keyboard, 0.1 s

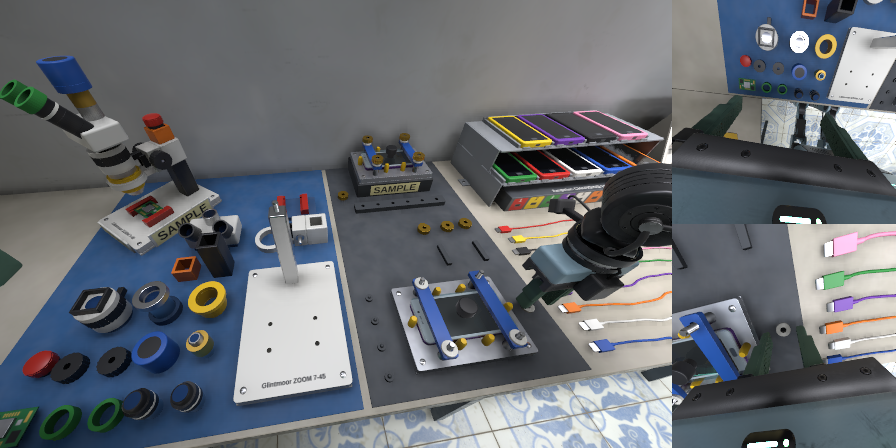R 338 386 210, 0 100 1, 99 0 14, 35. L -305 148 103, -1 100 1, 100 1 3, 110. Base. Camera 412, 0 71 71, 100 0 0

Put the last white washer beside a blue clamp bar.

R> f6
